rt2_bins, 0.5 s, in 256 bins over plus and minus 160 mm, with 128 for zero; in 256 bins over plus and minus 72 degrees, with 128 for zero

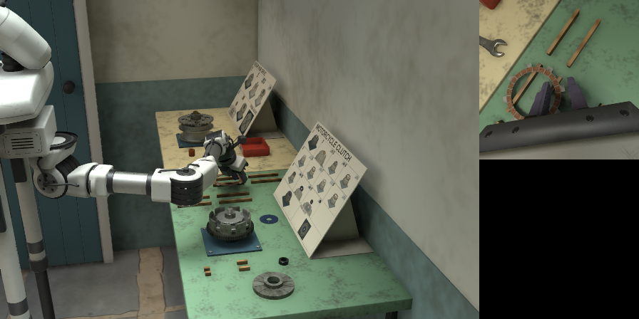R 811 321 34, 41 42 -81, 71 -70 0, 30. Base. Camera 483 -1480 848, 17 91 -38, 98 -18 -1

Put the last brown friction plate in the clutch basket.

0 128 128 122 128 128 128 185 128 128 128
